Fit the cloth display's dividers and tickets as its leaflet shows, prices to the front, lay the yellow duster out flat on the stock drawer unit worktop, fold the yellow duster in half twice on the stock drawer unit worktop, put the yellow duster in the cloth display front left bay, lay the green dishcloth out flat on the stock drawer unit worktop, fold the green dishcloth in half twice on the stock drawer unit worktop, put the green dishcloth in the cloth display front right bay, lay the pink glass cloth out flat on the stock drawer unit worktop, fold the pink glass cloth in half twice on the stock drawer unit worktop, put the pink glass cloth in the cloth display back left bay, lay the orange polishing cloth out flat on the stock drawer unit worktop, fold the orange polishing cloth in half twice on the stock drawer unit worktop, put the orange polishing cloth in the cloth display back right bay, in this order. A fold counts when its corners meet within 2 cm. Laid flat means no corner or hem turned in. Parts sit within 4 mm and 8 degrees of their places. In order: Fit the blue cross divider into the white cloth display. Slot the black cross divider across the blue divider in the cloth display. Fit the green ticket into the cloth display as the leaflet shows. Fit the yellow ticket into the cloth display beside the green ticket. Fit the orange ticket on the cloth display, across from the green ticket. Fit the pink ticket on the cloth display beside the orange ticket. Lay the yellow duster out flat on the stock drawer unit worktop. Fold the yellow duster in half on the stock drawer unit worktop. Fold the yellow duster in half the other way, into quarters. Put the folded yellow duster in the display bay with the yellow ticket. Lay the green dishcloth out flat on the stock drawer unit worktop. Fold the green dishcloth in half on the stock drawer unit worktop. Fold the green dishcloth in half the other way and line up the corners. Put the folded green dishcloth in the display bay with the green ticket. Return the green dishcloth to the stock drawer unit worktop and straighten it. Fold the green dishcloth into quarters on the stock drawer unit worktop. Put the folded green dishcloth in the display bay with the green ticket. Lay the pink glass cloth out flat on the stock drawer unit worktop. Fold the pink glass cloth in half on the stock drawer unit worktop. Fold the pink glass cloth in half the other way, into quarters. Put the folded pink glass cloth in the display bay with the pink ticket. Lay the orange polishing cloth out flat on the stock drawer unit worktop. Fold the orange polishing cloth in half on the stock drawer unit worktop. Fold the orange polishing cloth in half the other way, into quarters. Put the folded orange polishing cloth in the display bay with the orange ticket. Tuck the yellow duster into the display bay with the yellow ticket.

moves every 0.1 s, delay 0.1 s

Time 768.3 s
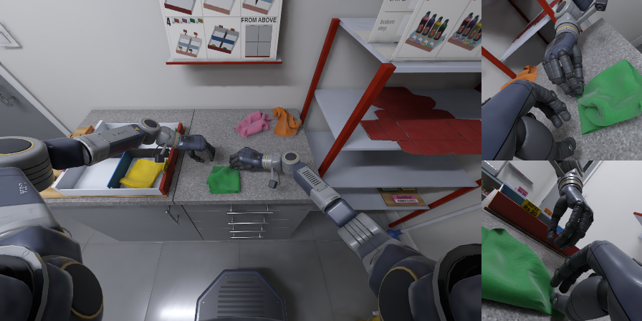C552 R493653361441578518425438523005t515537624i524557626m506557626r490540566l479539560e579619281 L464643362527596507407528475020t515470624i523435625m506435625r490460566l479461559e394565294 E500552

L503498498500482500500t500498500i500503500m500503500r500500501l500500501
L504498498500482500500
L505499498500483499500t499501501i500502501m500502501r500500501l500500501
L506500498501483499500t500499500i500499500m500501500
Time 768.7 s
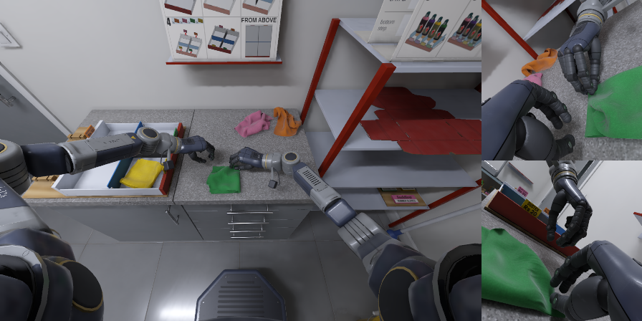C552 R493653361441578518425438523005t515537624i524557626m506557626r490540566l479539560e579619281 L466642362524596514417528451015t515468624i523437625m506438625r490460566l479461560e391562290 E500552

L507501498501482500500t500493498i500502499m500503499r500500497l500500498
L508501498501482500500t500499500i500501500m500501500r500500499l500500499
L508501498500483500500t500495499i500504500m500503499r500500498l500500498
L508501498500483500500t500504501i500498501m500499501r500500501l500500501
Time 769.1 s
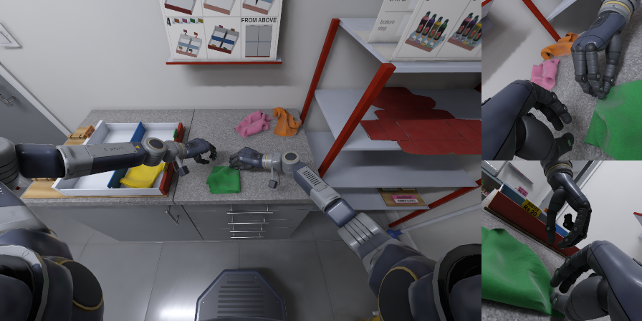C552 R493653361441578518425438523005t515537624i524557626m506557626r490540566l479539560e579619281 L468643362521596521431529434009t515464623i523439625m506440624r490460565l479461559e391558291 E500552

Rt500490502 L508501498501482500500t500497500i500501500m500502500r500499500l501500500
L507501498501482500500t500502501m500499501r500500502l500500501
L507502498500482500500t500497499i500503499m500502499r500500501
L508501498500482500500t500502500i500502500m500500501
